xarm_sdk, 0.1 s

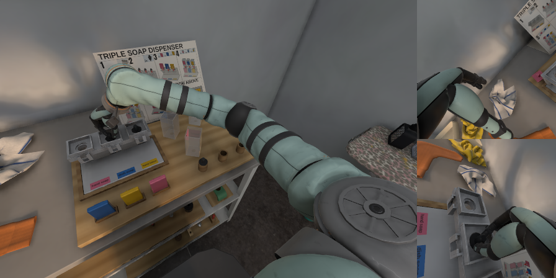R 571 14 987, -2 4 -100, 70 71 1, 5, tips 13 28 104, 13 53 105, 6 37 55. L 498 263 1241, 0 0 -100, -100 0 0, 81, tips 13 10 103, 18 -89 104, 3 -90 105. Base. Head -31 41. Camera 130 -42 1369, 55 -39 -74, -51 -86 7
right.set_servo_cartesian([570.7, 13.6, 987.3, 179.3, -2.4, 135.2])
right.set_gripper_position(49)
right.move_thumb(12.7, 27.8, 104.3)
right.move_index(12.9, 53.4, 105.1)
right.move_middle(5.9, 36.7, 55.5)
left.set_servo_cartesian([497.6, 263.3, 1240.8, 179.9, 0.1, -89.9])
left.set_gripper_position(850)
left.move_thumb(12.7, 10.3, 103.3)
left.move_index(17.8, -89.0, 104.3)
left.move_middle(3.4, -89.5, 105.2)
base.move(0.0, 0.0, 0.0)
head.move(-31.0, 41.5)

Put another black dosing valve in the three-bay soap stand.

right.set_servo_cartesian([571.0, 12.8, 999.7, 179.3, -2.4, 135.2])
right.set_gripper_position(101)
right.move_thumb(12.7, 23.8, 104.3)
right.move_index(12.9, 57.4, 105.1)
right.move_middle(5.9, 36.7, 54.9)
left.set_servo_cartesian([497.4, 263.5, 1240.9, 180.0, 0.2, -90.0])
